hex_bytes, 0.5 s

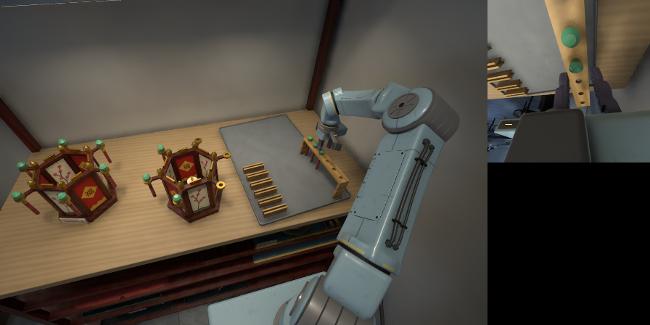R 298 607 668, 0 100 0, 94 0 33, 30. Base. Camera 747, 0 72 69, 100 0 0

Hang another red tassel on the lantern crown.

80180F923800800800A1B800800800
